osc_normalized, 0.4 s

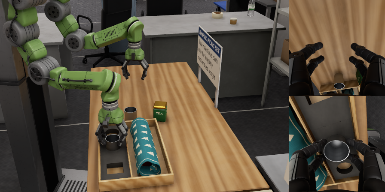R 388 -307 59, 0 0 -100, -100 -2 0, 41, tips 19 -29 146, 18 28 146, -18 26 146, -18 -26 146. L 394 175 126, 0 0 -100, 100 0 0, 63, tips 18 39 147, 18 -40 147, -18 -40 147, -18 40 147. Base. Camera 692 -1367 806, -15 88 -45, 99 15 -2

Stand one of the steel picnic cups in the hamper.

[-0.003, 0.004, 0.003, 0.000, 0.000, 0.000, 0.34, -0.001, -0.070, 0.016, -0.013, 0.112, 0.031, -0.013, 0.094, 0.025, -0.013, -0.100, 0.025, 0.000, 0.000, 0.000, 0.000, 0.000, 0.000, 0.00, 0.000, 0.000, 0.000, 0.000, 0.000, 0.000, 0.000, 0.000, 0.000, 0.000, 0.000, 0.000, 0.000, 0.000, 0.000]
